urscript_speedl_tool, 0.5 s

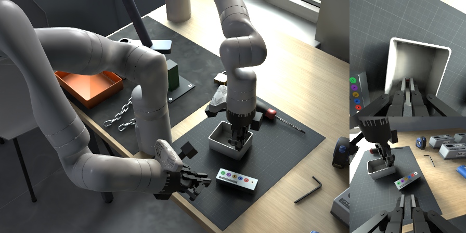R -8 892 669, 66 64 38, 50 0 -87, 11. L 104 952 831, 0 100 -2, 41 2 91, 7. Camera 981, -6 71 71, 100 8 0

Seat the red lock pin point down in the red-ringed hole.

speedl(in_tool([0.000, 0.000, 0.000, 0.00, 0.00, 0.00]), a=5) # right
rq_move(222) # right
speedl(in_tool([-0.004, -0.002, -0.018, 0.01, 0.00, 0.00]), a=5) # left
rq_move(215) # left
